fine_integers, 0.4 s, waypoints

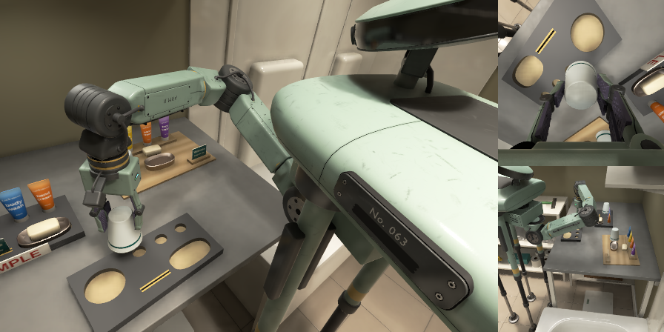R 342 397 957, 0 0 -100, 39 92 0, 54. Base. Camera -92 371 1408, 70 -41 -58, -40 -90 14
34191,39742,95689,6307,30770,-63,5353,0,0,0

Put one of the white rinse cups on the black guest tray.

26836,44153,93783,6308,30819,32,4949,-4,-3,0
